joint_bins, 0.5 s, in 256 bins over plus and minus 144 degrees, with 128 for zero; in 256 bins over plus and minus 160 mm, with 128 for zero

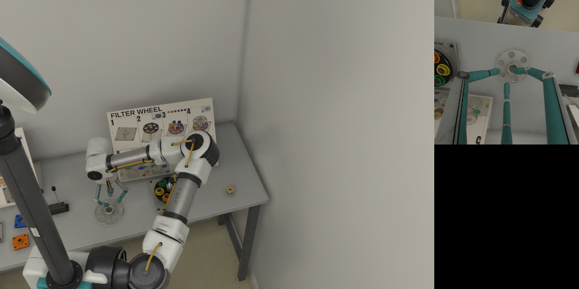R joints 110 19 -111 120 97 -69 9, 453 39 75, 0 -1 -100, 3 100 -1, 36, tips 0 -24 200, 21 12 199, -21 13 199. Torso joints 351. Base. Camera -454 -385 1531, 64 3 -76, 8 -100 4

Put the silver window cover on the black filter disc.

126 127 127 128 126 129 129 52 128 128 128 128 128 128 128 128 128 128 128 128 128
